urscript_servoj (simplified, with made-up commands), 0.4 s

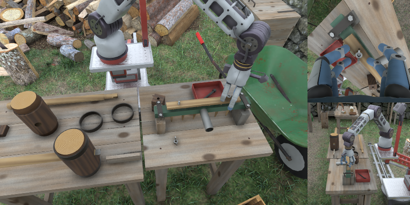R joints -47 42 77 0 61 82, 733 484 163, 0 0 -100, 82 -57 0, 66, tips 19 -28 146, 18 54 151, -18 27 147, -18 -27 146. Torso joints 411. Base. Camera 1194 147 739, -63 5 -78, 11 99 -3
servoj([-0.8215, 0.7302, 1.3421, -0.0033, 1.0677, 1.4318])
rq_move(121)
set_thumb([0.019, -0.028, 0.146])
set_index([0.018, 0.054, 0.151])
set_middle([-0.018, 0.027, 0.147])
set_ring([-0.018, -0.027, 0.146])
set_torso([0.411])
set_base([0.000, 0.000, 0.0000])

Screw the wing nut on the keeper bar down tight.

servoj([-0.8269, 0.7089, 1.3472, -0.0033, 1.0835, 1.3937])
rq_move(84)
set_thumb([0.019, -0.028, 0.145])
set_index([0.018, 0.074, 0.146])
set_middle([-0.018, 0.028, 0.147])
set_ring([-0.018, -0.028, 0.146])
